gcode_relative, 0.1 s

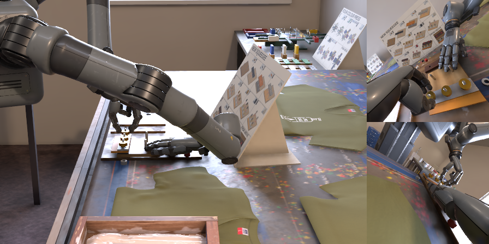R 480 -103 -23, -17 26 -95, -54 78 32, 28, tips 58 103 74, 33 143 96, 6 153 101, -22 144 97. L 387 67 61, 1 -1 -100, -100 9 -1, 21, tips 17 -28 123, 25 -65 124, 6 -66 124, -13 -42 56. Base. Camera -84 -1615 657, 35 88 -32, 93 -37 0

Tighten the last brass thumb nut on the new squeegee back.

T1 G91 G1 X0.0 Y0.0 Z0.0 A0.0 B0.0 C0.0 S27.4
T2 G91 G1 X0.0 Y0.2 Z2.1 A-0.1 B0.1 C11.8 S23.8
T2 M100 (ring) 0.0 0.9 3.0
